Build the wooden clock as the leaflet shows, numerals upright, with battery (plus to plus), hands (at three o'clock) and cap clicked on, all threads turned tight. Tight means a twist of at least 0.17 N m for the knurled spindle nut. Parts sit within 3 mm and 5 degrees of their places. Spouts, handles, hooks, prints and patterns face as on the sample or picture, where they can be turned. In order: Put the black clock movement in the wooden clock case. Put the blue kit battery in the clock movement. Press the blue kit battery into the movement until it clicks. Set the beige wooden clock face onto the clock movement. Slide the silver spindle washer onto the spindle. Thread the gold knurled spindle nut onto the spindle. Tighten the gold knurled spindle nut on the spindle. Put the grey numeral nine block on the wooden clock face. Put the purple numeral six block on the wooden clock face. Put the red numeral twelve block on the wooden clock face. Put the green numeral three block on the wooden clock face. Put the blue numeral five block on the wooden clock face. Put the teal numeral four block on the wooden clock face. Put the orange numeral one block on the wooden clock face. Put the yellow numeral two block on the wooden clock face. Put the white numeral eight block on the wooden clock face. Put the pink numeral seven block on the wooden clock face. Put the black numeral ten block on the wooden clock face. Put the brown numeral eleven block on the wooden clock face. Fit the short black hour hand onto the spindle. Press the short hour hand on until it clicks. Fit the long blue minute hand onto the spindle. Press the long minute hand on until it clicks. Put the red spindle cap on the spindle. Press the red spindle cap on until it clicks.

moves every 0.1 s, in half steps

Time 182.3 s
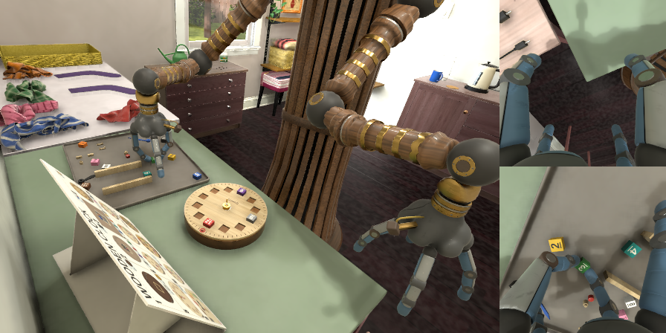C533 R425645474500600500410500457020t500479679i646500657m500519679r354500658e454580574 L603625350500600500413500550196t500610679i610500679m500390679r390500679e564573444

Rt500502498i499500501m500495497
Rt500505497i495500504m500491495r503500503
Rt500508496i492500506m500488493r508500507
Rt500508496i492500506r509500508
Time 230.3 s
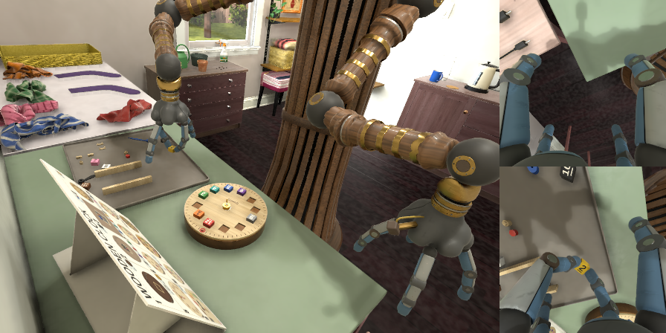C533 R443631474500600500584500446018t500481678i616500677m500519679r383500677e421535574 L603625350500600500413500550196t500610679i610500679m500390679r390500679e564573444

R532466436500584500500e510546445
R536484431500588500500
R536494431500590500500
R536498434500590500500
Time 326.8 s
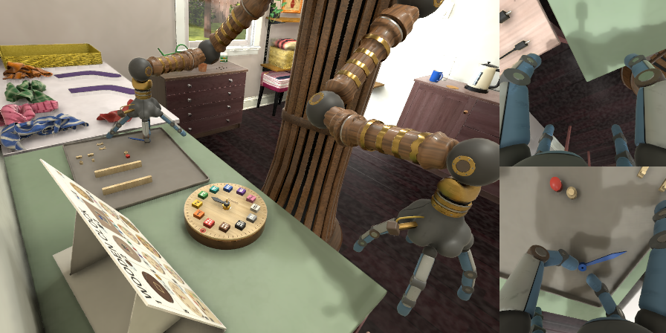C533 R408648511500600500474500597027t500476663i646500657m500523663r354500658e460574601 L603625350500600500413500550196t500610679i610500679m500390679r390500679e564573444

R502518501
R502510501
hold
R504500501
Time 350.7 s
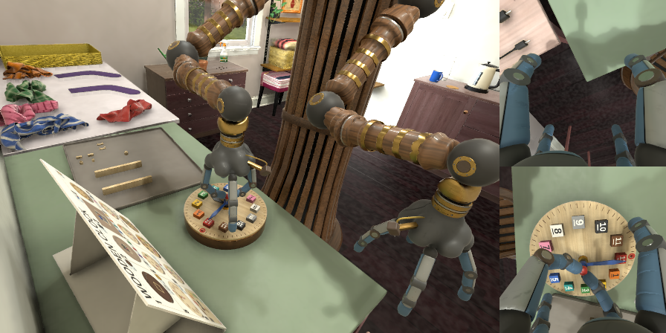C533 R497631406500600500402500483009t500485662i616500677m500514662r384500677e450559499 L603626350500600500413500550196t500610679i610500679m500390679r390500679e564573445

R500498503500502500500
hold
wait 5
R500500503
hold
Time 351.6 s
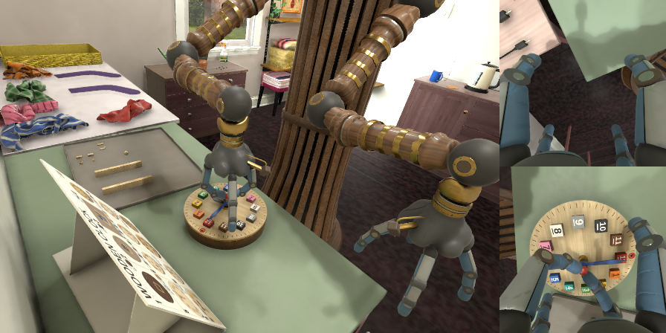C533 R497631406500600500401500484009t500485662i616500677m500514662r384500677e450559499 L603626349500600500413500550196t500610679i610500679m500390679r390500679e564573445

R500498503
hold
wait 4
R498502503
R498506503
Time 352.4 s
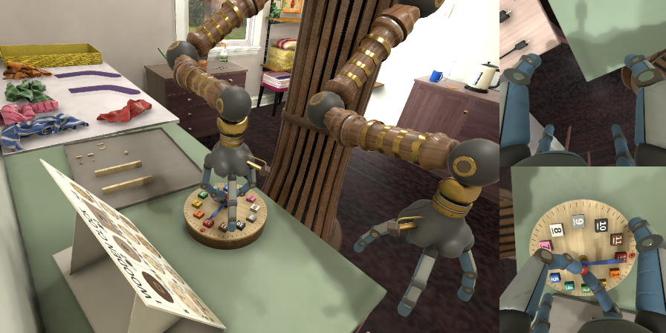C533 R497632406500600500401500484009t500485662i616500677m500514662r384500677e450560499 L603626349500600500413500550196t500610679i610500679m500390679r390500679e564573445

R499508504
R500510503
R500508503
R502506501
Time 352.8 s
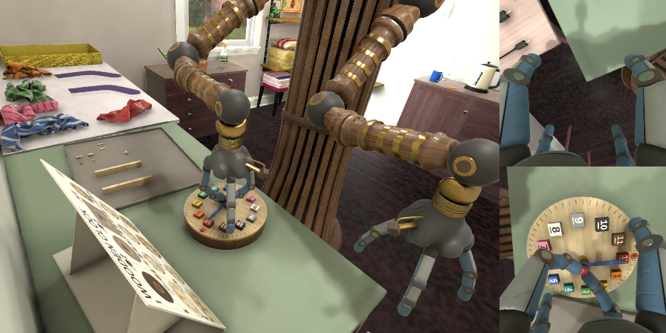C533 R496633407500600500401500484009t500485662i616500677m500514662r384500677e450560500 L603625350500600500413500550196t500610679i610500679m500390679r390500679e564573445

hold
Rm500491495
hold
hold
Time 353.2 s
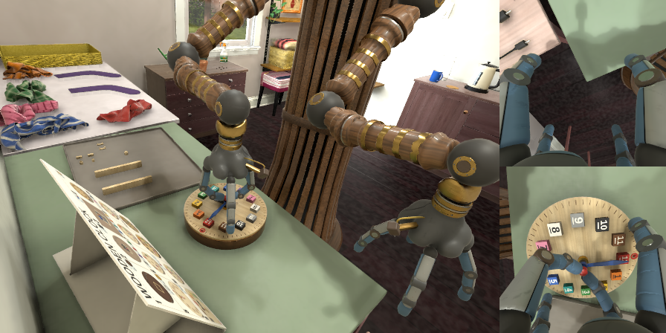C533 R496634406500600500401500484009t500486661i616500677m500514662r384500677e450561500 L603626350500600500413500550196t500610679i610500679m500390679r390500679e564573445

R502502501
R500502500
hold
R504502501
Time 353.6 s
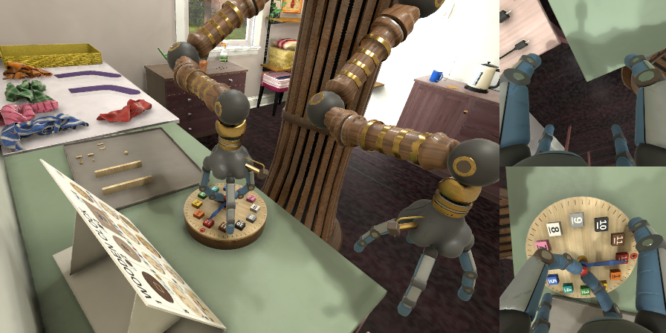C533 R496634406500600500401500484009t500486661i616500677m500514662r384500677e450560500 L603626350500600500413500550196t500610679i610500679m500390679r390500679e564573445

R506502502m501490493
R505502504
R504500505
R501498506
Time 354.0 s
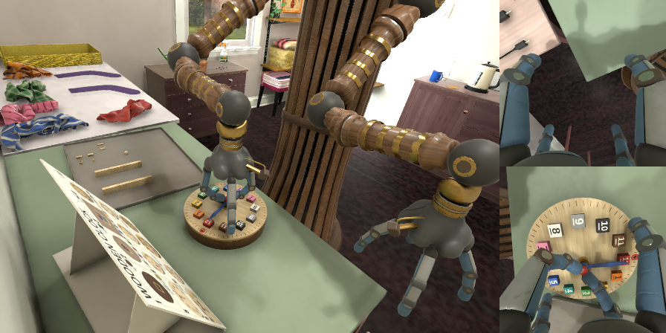C533 R497634406500600500401500484009t500486661i616500677m500514662r384500677e451561500 L603626349500600500413500550196t500610679i610500679m500390679r390500679e564573445

R499498504
R498498503
hold
R497498500
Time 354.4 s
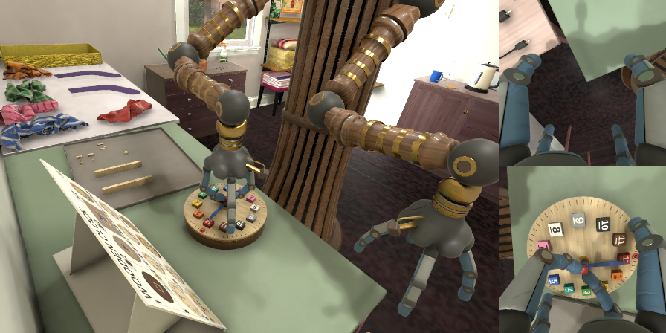C533 R497634407500600500401500483009t500485662i616500677m501514662r384500677e450561500 L603626349500600500413500550196t500610679i610500679m500390679r390500679e564573445

R498498499m498490493
hold
R500500500
R500502503
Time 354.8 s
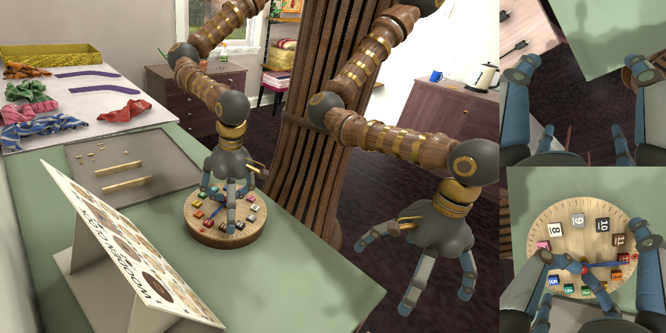C533 R497634406500600500401500484009t500485662i616500677m500514662r384500677e451561500 L603626349500600500413500550196t500610679i610500679m500390679r390500679e564573445

hold
R500500503
hold
hold
R500498503t500503498m500495497
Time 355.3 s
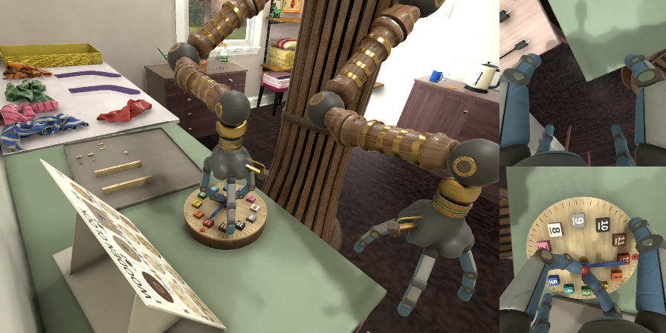C533 R497634406500600500401500484009t500485662i616500677m500514662r384500677e451561500 L603626349500600500413500550196t500610679i610500679m500390679r390500679e564573445

Rt500501500m500499500
R500498503t500499500m500501500
Rt500498500m500502500
R502498501t500498499m500502499
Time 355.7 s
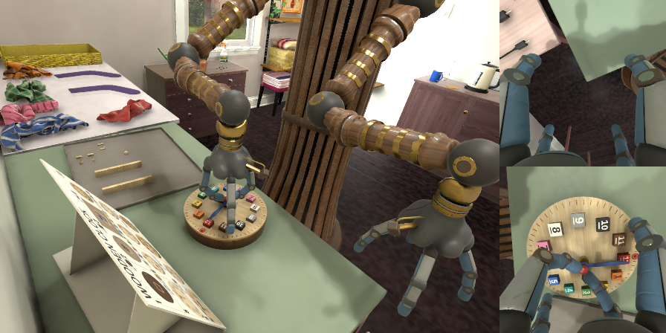C533 R496634407500600500401500484012t500484662i616500677m501516663r384500677e451561500 L603626349500600500413500550196t500610679i610500679m500390679r390500679e564573445

R502496501
R502490501
R500484503i510500495m499502500r490500495e495490494
R500482503t500499501i517500491r483500491e493488492
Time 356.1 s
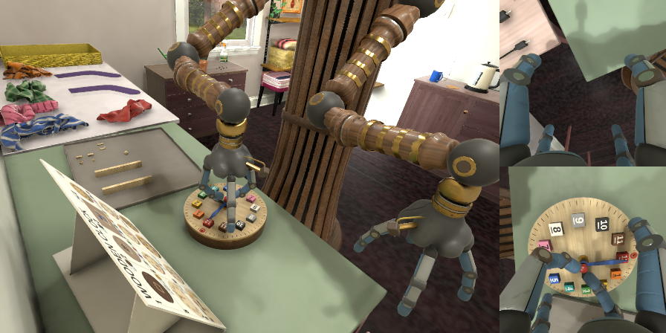C533 R496632407500600500401500484015t500482661i618500676m500517662r382500676e450560500 L603626349500600500413500550196t500610679i610500679m500390679r390500679e564573445

R502484501i517500490m500501501r483500490
R500490500i516500489m500501501r484500489
Ri514500489r486500489
Ri511500492
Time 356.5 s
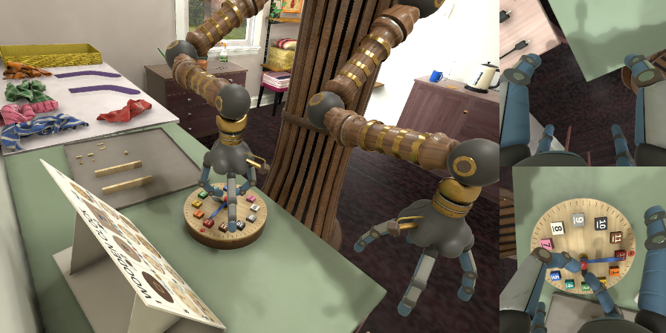C533 R496630406500600500401500484017t500482662i638500663m500519663r361500663e449559499 L603626349500600500413500550196t500610679i610500679m500390679r390500679e564573445

Ri507500495r493500495
Rt500502501i503500497m500497500r496500497
Rt500504501m500495500
Rt500505500m500495500
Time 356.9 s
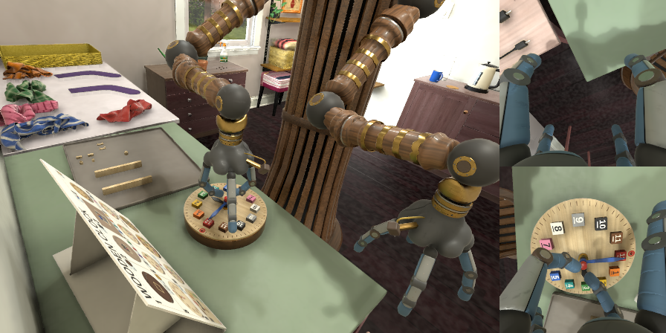C533 R496630406500600500401500484013t500483663i643500660m500517663r354500658e449559499 L603626349500600500413500550196t500610679i610500679m500390679r390500679e564573445

Rt500505500m500495500
Rt500505500m500495500
Rt500505500m500495500
Rt500505500m500495500
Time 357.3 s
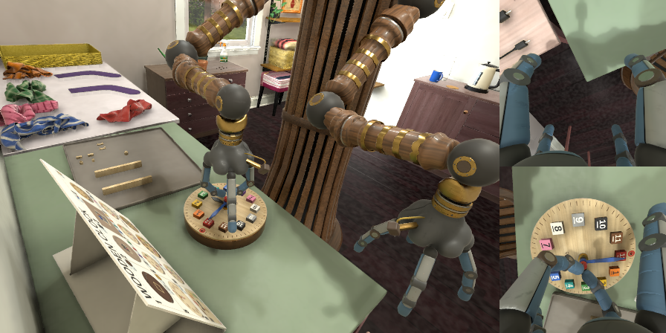C533 R496630406500600500401500484001t500490663i641500662m500511663r354500657e449559499 L603626349500600500413500550196t500610679i610500679m500390679r390500679e564573445

Rt500501499m500499499
Rt500502498i504500497m500495497r503500502
R503502500t500505496i499500500m500492494r507500506
R503506500i495500504m500491494r508500506
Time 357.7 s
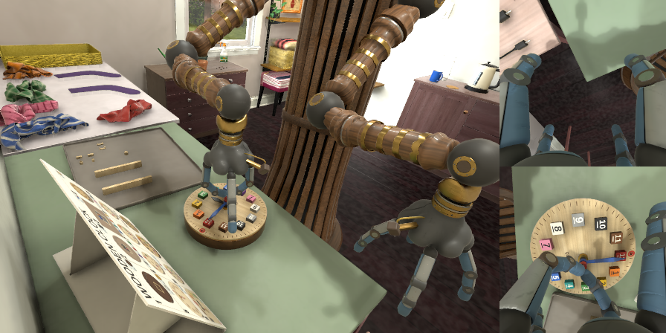C533 R497631406500600500401500484000t500492662i642500661m500508662r357500660e449559499 L603626349500600500413500550196t500610679i610500679m500390679r390500679e564573445

R503508500t500502499i492500506m500497498r508500506
R502508501i492500506r508500506
R500510503t500502499i496500503m500496498r506500504
R500514503t500504498i496500502m500494496r507500505
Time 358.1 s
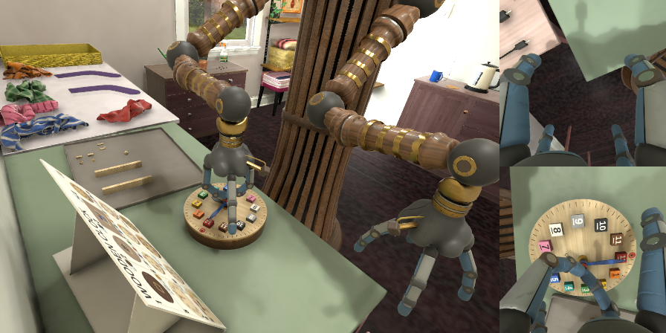C533 R497632406500600500401500484000t500493661i633500668m500507661r366500667e450560499 L603625350500600500413500550196t500610679i610500679m500390679r390500679e564573445

R500516503t500504498i495500503m500493496r508500505
R500520503i493500504r508500505
R500524503i492500505r508500505
R500526503i492500505r509500505
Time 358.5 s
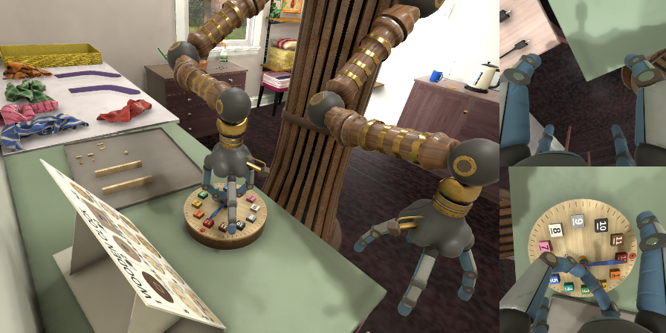C533 R497632406500600500401500484000t500493660i626500672m500507660r375500673e450560499 L603625350500600500413500550196t500610679i610500679m500390679r390500679e564573444

Ri493500504r508500504
hold
Rr504500501
Ri498500501r502500501
hold
R500516503t500496502i506500497m500501501r492500496
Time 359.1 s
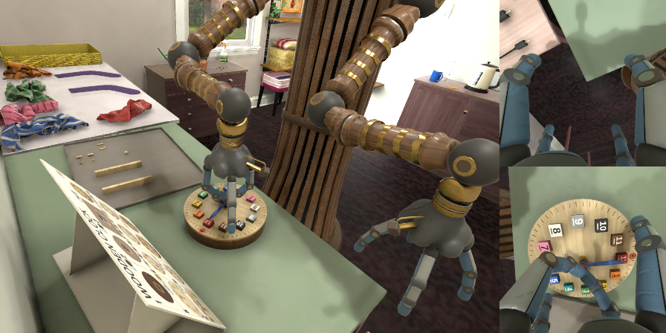C533 R497632406500600500401500484000t500493659i619500676m500507659r384500677e450560499 L603626350500600500413500550196t500610679i610500679m500390679r390500679e564573444

R500506503t500484504i515500491m500516504r481500489
R500486503t500480504i524500484m500525505r480500488e496490495
R502464504t500475505i520500485m500527505r483500489e491482493
R502448504t500484502r487500491e490478490
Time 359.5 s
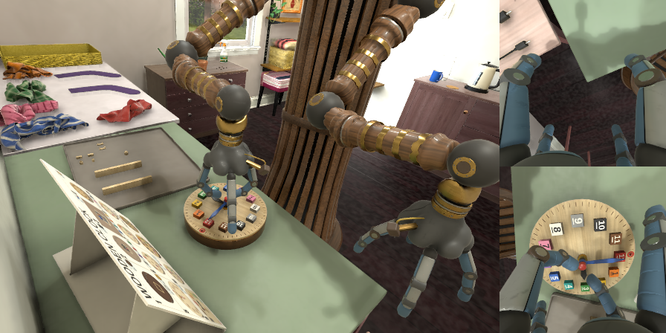C533 R496629406500600500401500484035t500473663i641500662m500528663r364500665e449559499 L603626349500600500413500550196t500610679i610500679m500390679r390500679e564573444

R503444502t500492501i505500495m500507501r490500492
R502446501
R500452500i505500496
R502466501r496500496
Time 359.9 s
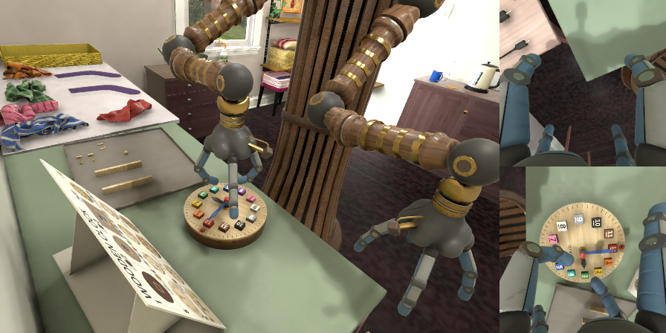C533 R497617406500600500401500484050t500465664i641500662m500535664r358500661e447555497 L603625350500600500413500550196t500610679i610500679m500390679r390500679e564573445

R502478501i505500496
R500488503r495500496
hold
hold
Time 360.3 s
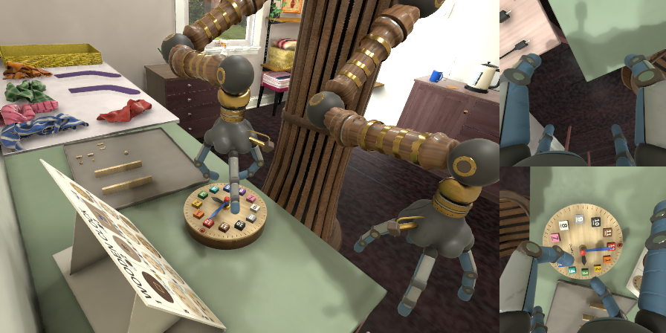C533 R497615406500600500401500484050t500465664i646500658m500535664r355500658e447554497 L603625349500600500413500550196t500610679i610500679m500390679r390500679e564573445

Rr499500499
hold
R502498501
hold
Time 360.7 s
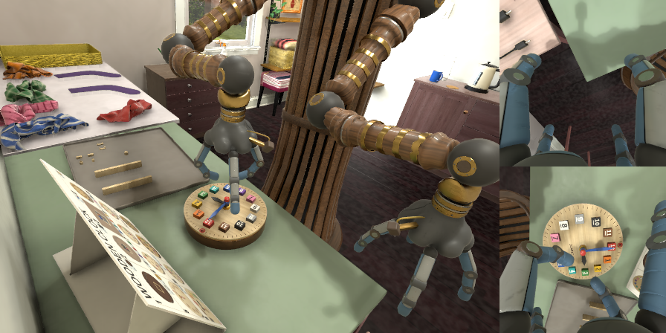C533 R497615406500600500401500484050t500465664i646500658m500535664r354500657e447554497 L603625349500600500413500550196t500610679i610500679m500390679r390500679e564573445

hold
hold
hold
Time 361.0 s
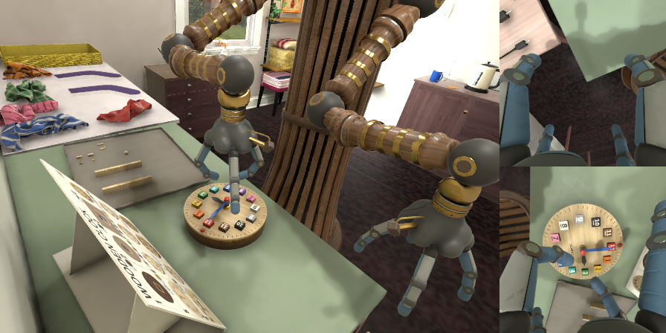C533 R497614406500600500401500484050t500465664i646500658m500535664r354500657e447554497 L603626349500600500413500550196t500610679i610500679m500390679r390500679e564573445

hold
hold
hold
hold
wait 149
done
